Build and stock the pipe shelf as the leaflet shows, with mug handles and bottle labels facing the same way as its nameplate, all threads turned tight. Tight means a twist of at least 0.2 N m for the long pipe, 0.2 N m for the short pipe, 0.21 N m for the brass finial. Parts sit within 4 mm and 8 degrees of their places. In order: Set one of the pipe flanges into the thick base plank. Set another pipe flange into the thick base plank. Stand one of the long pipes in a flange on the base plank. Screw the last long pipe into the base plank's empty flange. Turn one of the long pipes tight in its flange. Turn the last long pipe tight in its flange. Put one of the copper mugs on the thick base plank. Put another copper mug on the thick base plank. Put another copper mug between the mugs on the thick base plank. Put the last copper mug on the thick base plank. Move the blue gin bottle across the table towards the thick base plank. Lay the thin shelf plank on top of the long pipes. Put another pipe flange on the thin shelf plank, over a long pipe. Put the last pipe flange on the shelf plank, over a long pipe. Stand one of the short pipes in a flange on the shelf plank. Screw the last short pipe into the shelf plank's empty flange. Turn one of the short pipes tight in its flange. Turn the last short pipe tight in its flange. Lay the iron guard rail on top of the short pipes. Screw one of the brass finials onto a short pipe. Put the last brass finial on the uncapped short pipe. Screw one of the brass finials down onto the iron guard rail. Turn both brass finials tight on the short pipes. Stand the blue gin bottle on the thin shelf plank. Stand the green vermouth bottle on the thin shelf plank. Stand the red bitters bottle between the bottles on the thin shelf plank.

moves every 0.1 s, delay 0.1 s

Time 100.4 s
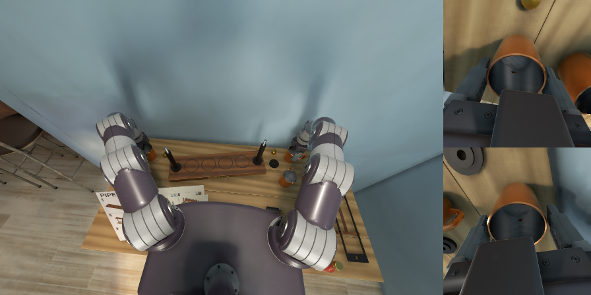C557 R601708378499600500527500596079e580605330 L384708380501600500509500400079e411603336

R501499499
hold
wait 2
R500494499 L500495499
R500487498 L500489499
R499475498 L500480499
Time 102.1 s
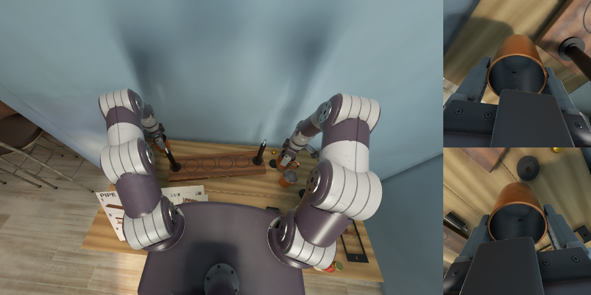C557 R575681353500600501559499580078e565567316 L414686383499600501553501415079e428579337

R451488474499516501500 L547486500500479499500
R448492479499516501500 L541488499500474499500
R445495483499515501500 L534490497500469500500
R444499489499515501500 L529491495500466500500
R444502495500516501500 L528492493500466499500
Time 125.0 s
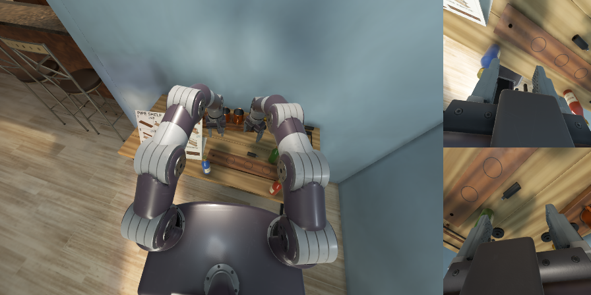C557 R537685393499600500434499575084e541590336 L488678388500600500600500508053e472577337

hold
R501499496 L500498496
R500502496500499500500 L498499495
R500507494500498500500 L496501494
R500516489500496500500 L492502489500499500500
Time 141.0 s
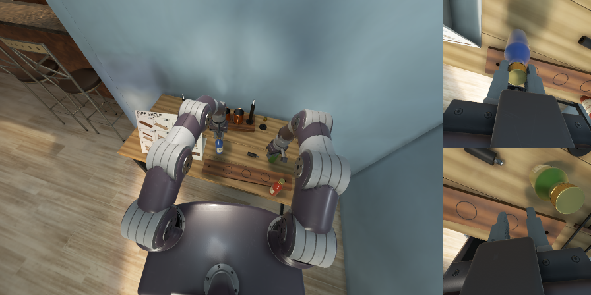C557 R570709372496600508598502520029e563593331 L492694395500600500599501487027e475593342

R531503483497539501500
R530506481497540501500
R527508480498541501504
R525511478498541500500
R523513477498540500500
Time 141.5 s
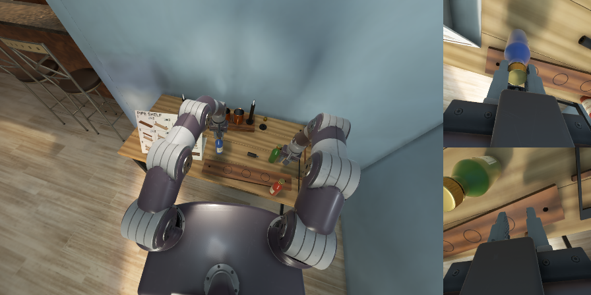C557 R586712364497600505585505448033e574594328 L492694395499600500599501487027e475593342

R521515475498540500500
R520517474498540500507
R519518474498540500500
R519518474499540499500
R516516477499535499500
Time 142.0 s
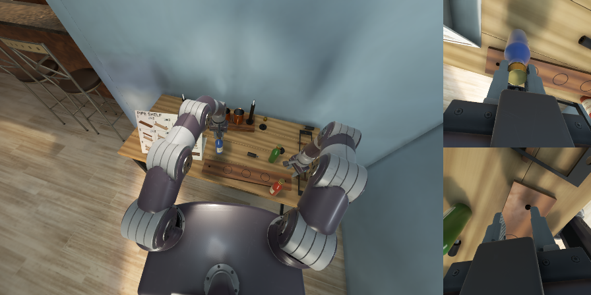C557 R598721351499600502528502404040e584600324 L492693395499600500599501487027e475594342

R513513480499529500500
R509509485499521500500
R505505491499514499500
R502502496
R500499498500502500500 L499498499
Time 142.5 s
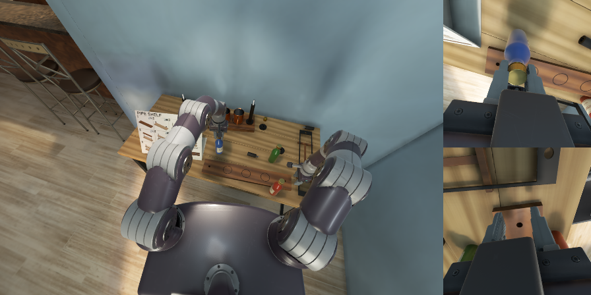C557 R604727343500600500481500402040e589605321 L491693395499600500599501487027e474594342

hold
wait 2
R499499499
hold
R498499499 L498498499
hold
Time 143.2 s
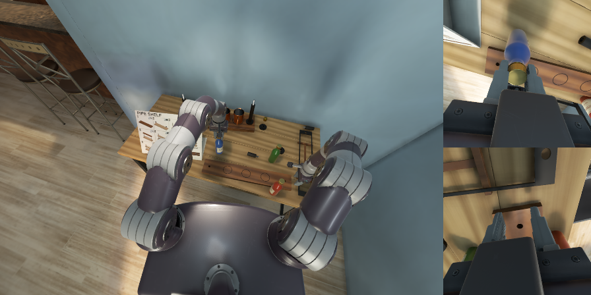C557 R605728343500600500479500402040e590606320 L492694395499600500599501487027e475594342

hold
R499498499
hold
L499499498
L498503498
L498509499
L498514499
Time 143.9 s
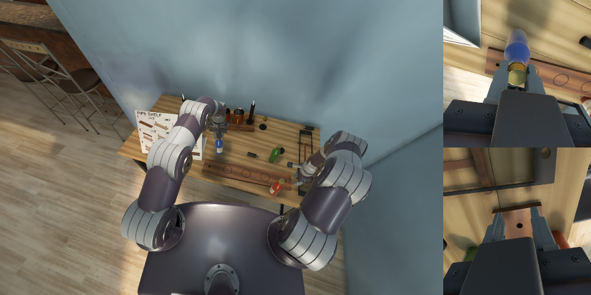C557 R605727343500600500479500402040e589605321 L491695395499600500599501487027e474594342

L499515499
L499512498
L499508499
L499506499
L499503499
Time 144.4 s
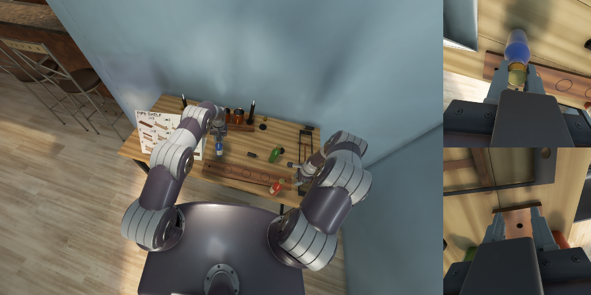C557 R605727343500600500479500402040e589605320 L491702395499600500599501487027e475600343

hold
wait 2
L499499499
L499501499
L499502499
L499498499
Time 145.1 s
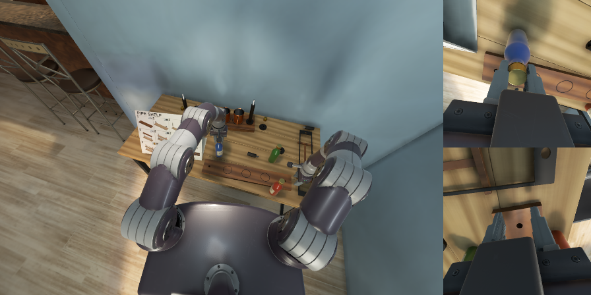C557 R605727343500600500479500402040e589605321 L491704395499600500599501487027e475602344

hold
L499498499
hold
hold
hold
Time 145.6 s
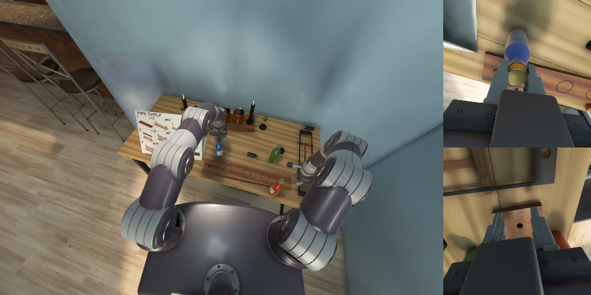C557 R605727343500600500479500402040e589605321 L491704395499600500599501487027e475602344

L499498499500500500516
L499498499500500500513
R499498500 L499494498
L499489498
L499479499
R499499499 L498472498
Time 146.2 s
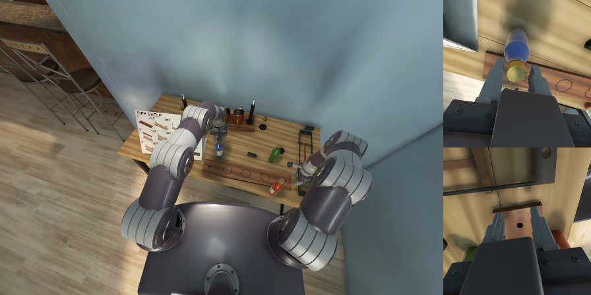C557 R605727343500600500479500402040e589605321 L491701395499600500599501487040e475600344

L493474494500495500500
L486482488500488500500
L475495480500477499500
L465506473499468499500
L462516471499463500500
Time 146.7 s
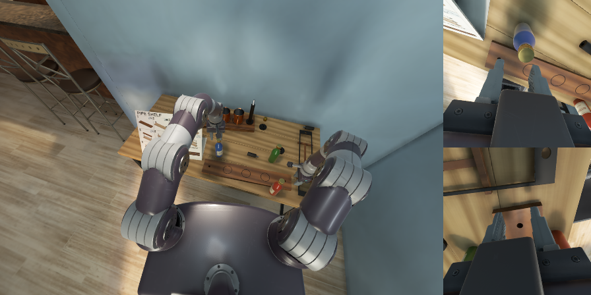C557 R605727343499600500479500402040e589605321 L486692391500600501600500505040e471587341

L465522473500461500500
L472530477500461500500
L478536481500462500500
L481543485500462500500
L484546488500463500500
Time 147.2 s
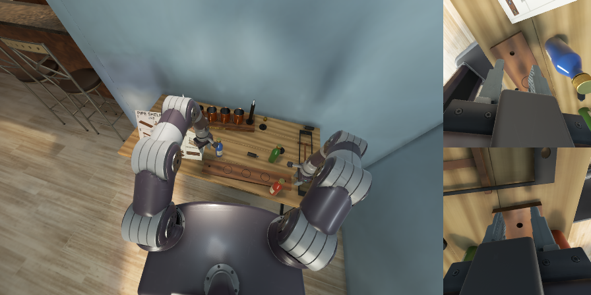C557 R605727343500600500479500402040e590606321 L470705379500600500573500568040e464589341

L487543490500466500500
L490535491501472500500
L493524493501480500500
L495515496501488500500
L498507498501495500500
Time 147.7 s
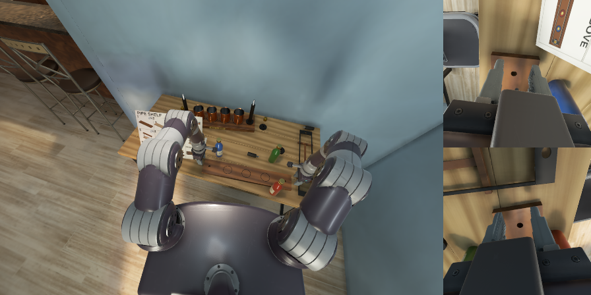C557 R605727343500600500479500402040e590605321 L464726373500600499526501596040e460605344

hold
hold
hold
hold
R501503499 L497503500
R503508499500501499500 L494508500500499499500
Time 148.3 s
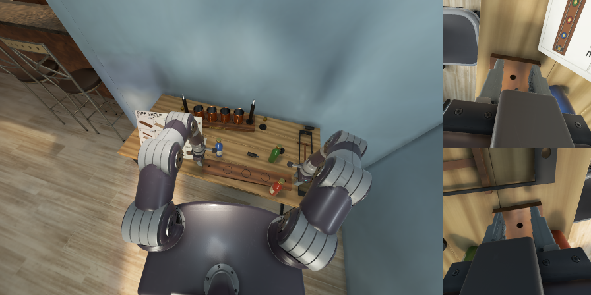C557 R605727343500600500479500402040e589605321 L464728373499600500522500598040e460607344

R505514499 L492514501
R506518500 L492518501
R503520500 L495520500
R500519499 L498520499
R498516499 L500517498
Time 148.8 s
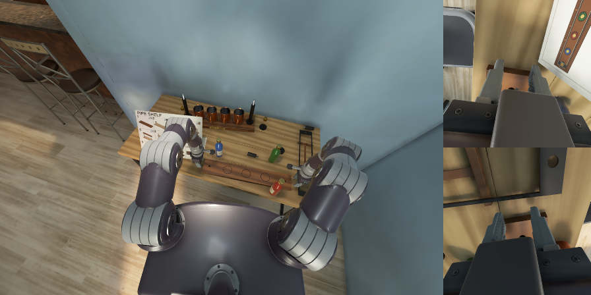C557 R607735343500600500478500402040e591614321 L461735374500600500521500598040e458615345

R498512500 L501512498
R497509500 L502509498
R497506500 L502507499
R497503500 L502504499
R497500500 L502501498
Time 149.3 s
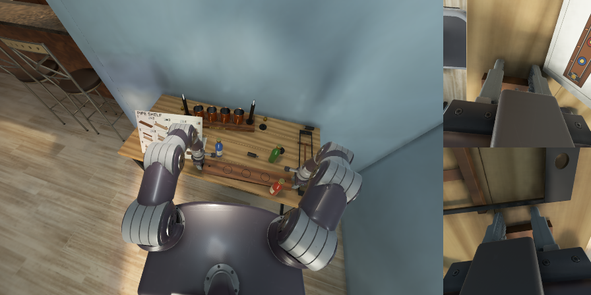C557 R606742343500600500478500402040e590621321 L462742374500600500521500598040e458622344

R496499500 L503499498
R495498500 L503499498
L503499498
hold
hold
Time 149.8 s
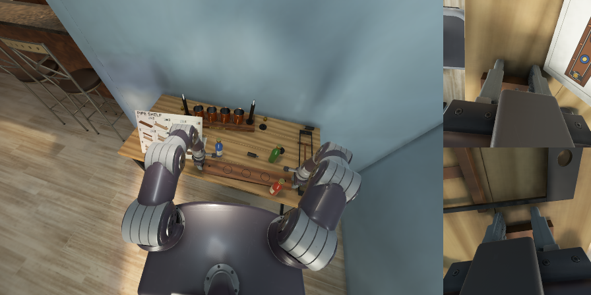C557 R606743344501600500479500402041e589621321 L462743374500600500521500598040e459622344

R492494501 L502494498
R489489503500500501500 L501489499
R487485504 L500485499500499499500
R486483504500500501500 L499483499
R484477506500499502500 L496476500499499499500
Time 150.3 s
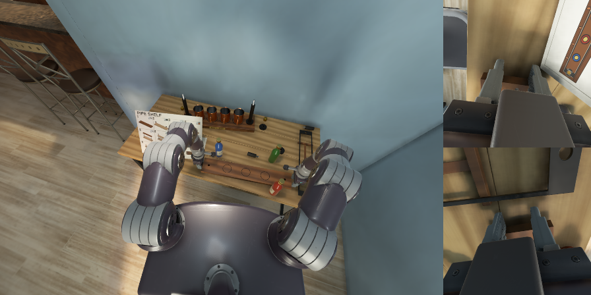C557 R605739345502600501479501402041e588617322 L461740374499600501520499598040e458619344

R482471508 L494469501
R480466510499499502500 L493464502499499499500
R479463511499499501500 L491462502499499499500
R479462511499499501500 L491462502499499499500
R480462511500499502500 L491462501499498499500
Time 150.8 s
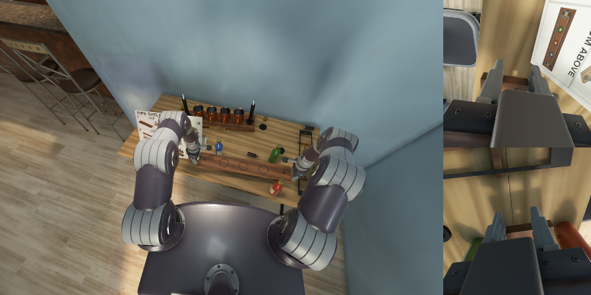C557 R600724350502600501482501402041e584603324 L456724376499600501518500598040e454604344

R480463511500498502500 L492462501
R480463511 L492462502499499499500
R480462511499499502500 L491462502499499499500
R480461512499499502500 L491461502499498499500
R480461513499498502500 L491461502
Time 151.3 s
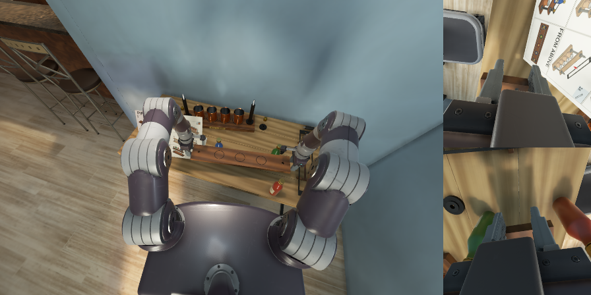C557 R593705357502600501484501401041e577587325 L448705378499600500515500599040e449588341

R480462512 L492461502499498499500
R480462512500499502500 L492462502
R480462512500499502500 L492461502500499499500
R481464511 L492463502500498499500
R482467511499499501500 L494466502
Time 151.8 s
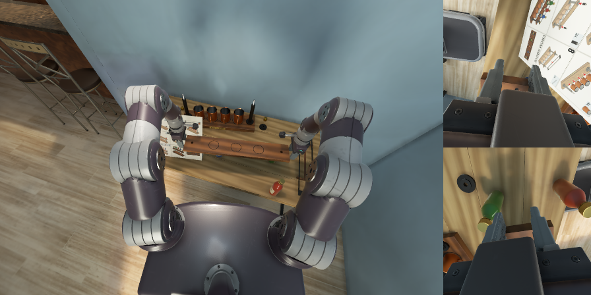C557 R586685364502600501488501401041e570574322 L441685381499600500512500599040e445574336

R485473509499499501500 L496473501499499499500
R487479506 L499479500
R488484504500500502500 L500483500
R489486503 L501486499
R491491502500500502500 L503492498
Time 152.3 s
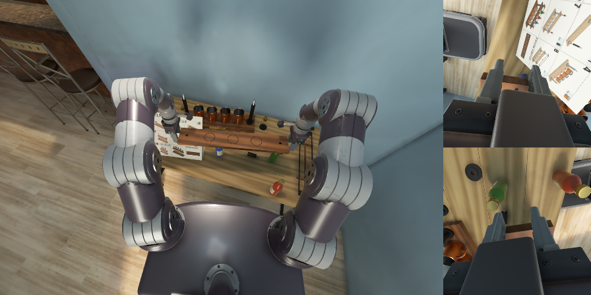C557 R582673368502600500489500401041e566567320 L437673382499600500510500599040e443567332

L505496498
L506498498500500498500
hold
hold
hold
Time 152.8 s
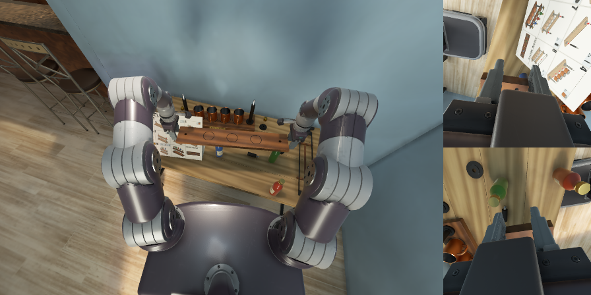C557 R581671369502600500490500401041e565566320 L436671382500600500510500600040e443566331

hold
B502501500
B504501500
B505502500
B506502500
B507503500
B508503500
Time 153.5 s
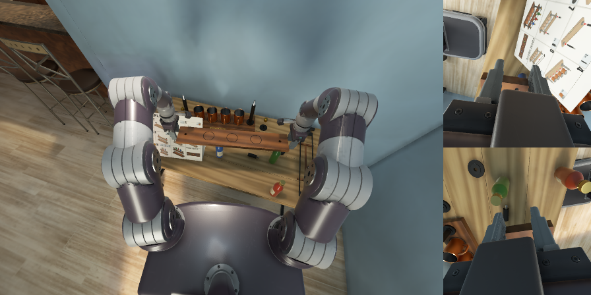C557 R581671369502600500490500401041e565566320 L436671383500600500510500600040e443566332

B509504500
B510504500
B510504500
B510503501
B510503501
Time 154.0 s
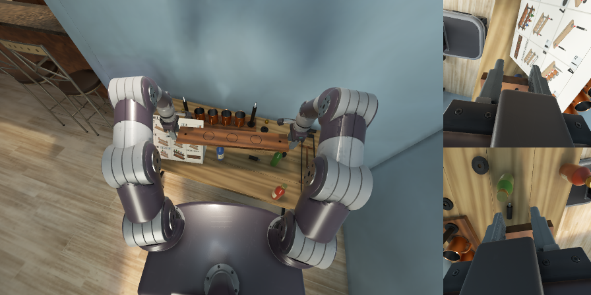C557 R581671369502600500490500401041e565566320 L436671383500600500510500600040e443566331

B510504500
B509504500
B508503500
B507502500
B506502500
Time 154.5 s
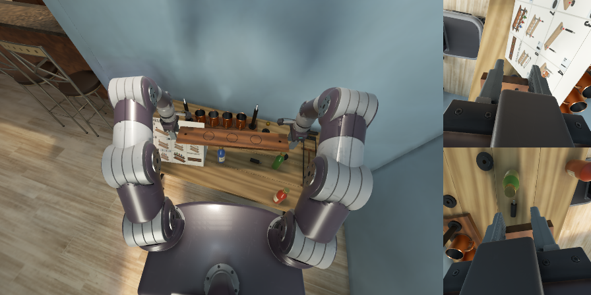C557 R581671369502600500490500401041e565566320 L436671382500600500510500600040e443566331

B505502500
B504502500
hold
hold
B501500500
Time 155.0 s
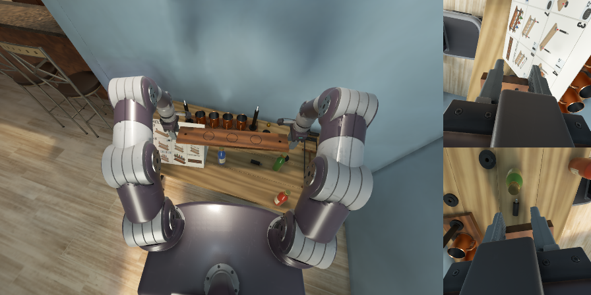C557 R581671369502600500490500401041e565566320 L436671382500600500510500600040e443566331

B502501500
B504501500
B505502500
B507503500
B508503500
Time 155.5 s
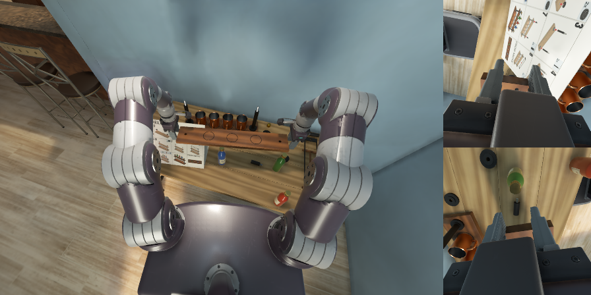C557 R581671369502600500490500401041e565566320 L436671383499600500510500600040e443566332

B509503500
B509503500
B509504500
B510504501
B510504501
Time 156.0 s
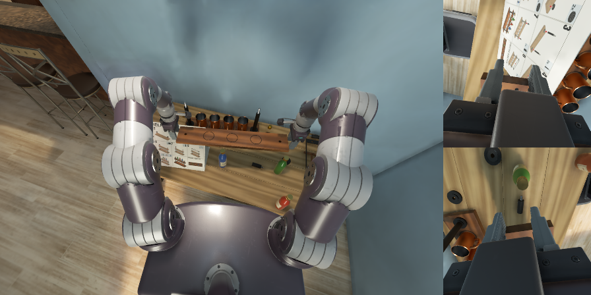C557 R581671369502600500490500401041e565566320 L436671382499600500510500600040e443566331

B510503500
B509503500
B509503500
B508503500
B507503500
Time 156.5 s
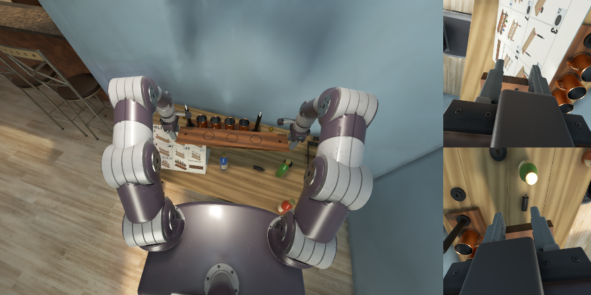C557 R581671369502600500490500401041e565566320 L436671382500600500510500600040e443566331

B505503500
B504502500
B503501500
hold
hold
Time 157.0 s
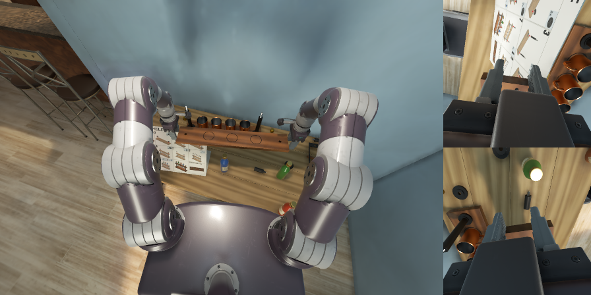C557 R582671369502600500490500401041e565566320 L436671382500600500510500600040e443566331

B502500500
B503501500
B505502500
B506503500
B507503500
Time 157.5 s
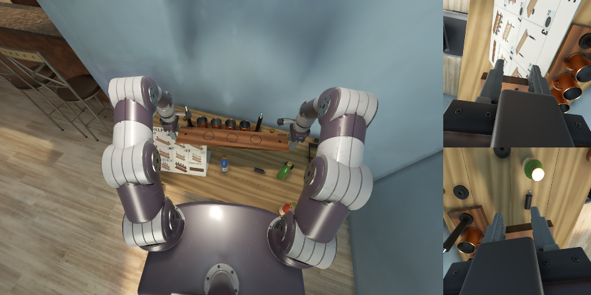C557 R581671369501600500490500401041e565566320 L436671383499600500510500600040e443566332

B508503500
B509503500
B509503501
B509503501
B510504500
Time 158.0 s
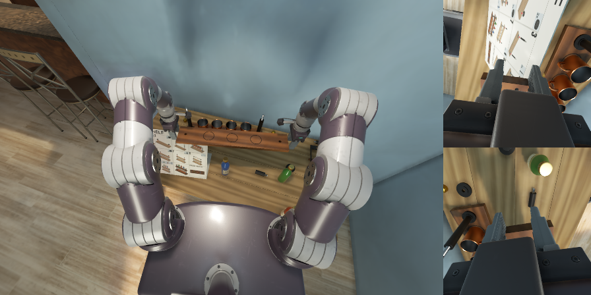C557 R581671369502600500490500401041e565566320 L436671383500600500510500600040e443566331

B510504500
B510504500
B509504500
B509503500
B508502500
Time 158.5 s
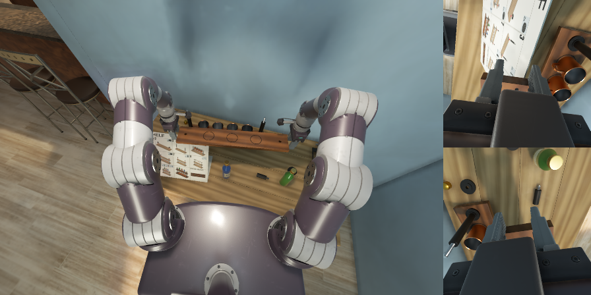C557 R581671369502600500490500401041e565566320 L436671382500600500510500600040e443566331

B507502500
B505502500
B503502500
B502501500
hold
